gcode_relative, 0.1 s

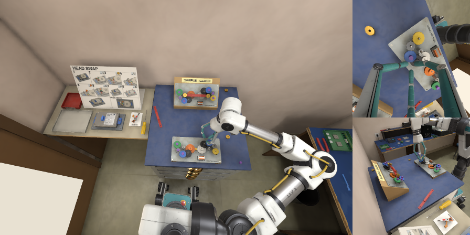R 441 -132 78, -11 17 -98, -52 83 20, 20, tips 0 -17 199, 14 8 200, -14 8 200. Base. Camera 110 1 909, 47 7 -88, 13 -99 0

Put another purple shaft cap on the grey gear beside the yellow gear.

G91 G1 X3.5 Y4.0 Z0.4 A2.5 B0.6 C2.8 S19.7
